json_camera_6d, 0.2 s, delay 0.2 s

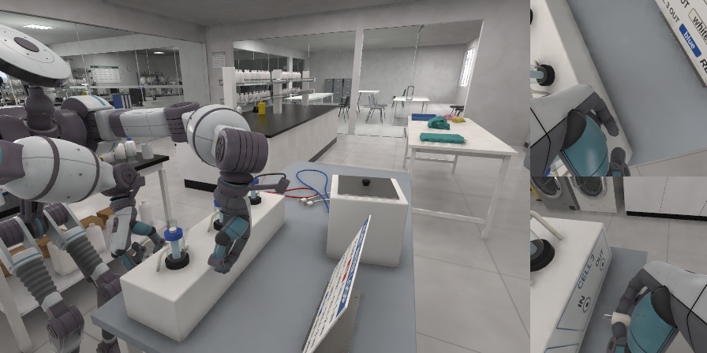R -307 235 772, 62 69 37, -38 68 -62, 4, tips 25 39 133, 28 71 135, 9 56 78. L -96 195 563, -36 88 -30, -9 -35 -93, 10, tips 24 -37 133, 26 -80 135, 9 -55 93. Base. Camera 1360, -2 -94 -33
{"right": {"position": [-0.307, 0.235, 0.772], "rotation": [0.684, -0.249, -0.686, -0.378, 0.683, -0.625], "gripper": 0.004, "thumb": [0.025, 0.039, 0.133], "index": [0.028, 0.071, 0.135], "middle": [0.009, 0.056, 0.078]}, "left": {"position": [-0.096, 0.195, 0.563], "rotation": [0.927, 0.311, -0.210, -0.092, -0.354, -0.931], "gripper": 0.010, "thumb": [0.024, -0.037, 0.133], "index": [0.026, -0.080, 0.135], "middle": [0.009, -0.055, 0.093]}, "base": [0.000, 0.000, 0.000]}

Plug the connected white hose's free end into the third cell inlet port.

{"right": {"position": [-0.302, 0.238, 0.768], "rotation": [0.673, -0.233, -0.702, -0.405, 0.679, -0.613], "gripper": 0.000, "thumb": [0.027, 0.051, 0.128], "index": [0.030, 0.060, 0.130], "middle": [0.009, 0.056, 0.078]}, "left": {"position": [-0.096, 0.202, 0.564], "rotation": [0.927, 0.311, -0.210, -0.092, -0.354, -0.931], "gripper": 0.010, "thumb": [0.024, -0.037, 0.134], "index": [0.026, -0.079, 0.136], "middle": [0.009, -0.054, 0.093]}, "base": [0.000, 0.000, 0.000]}
